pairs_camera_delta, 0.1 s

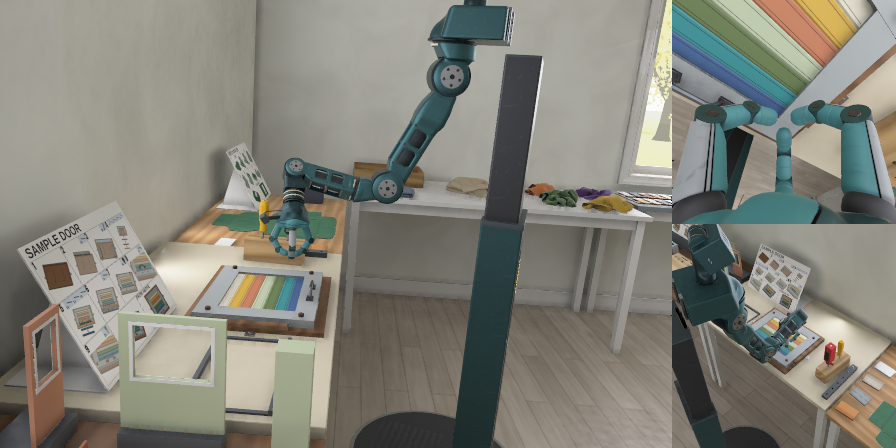R -127 94 1621, -7 97 24, -9 -25 96, 18, tips 0 -17 136, 15 9 137, -15 9 137. Base. Camera 1379, 7 -97 -24

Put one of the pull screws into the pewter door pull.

position x=+0 y=+0 z=+1 rotation rx=-0.1 ry=+0.0 rz=-0.1 grip=+1 thumb thumb_x=+0 thumb_y=+0 thumb_z=+1 index index_x=+0 index_y=+0 index_z=+0 middle middle_x=+0 middle_y=+0 middle_z=+0 | base forward=+52 left=-1 turn_left=-3.0
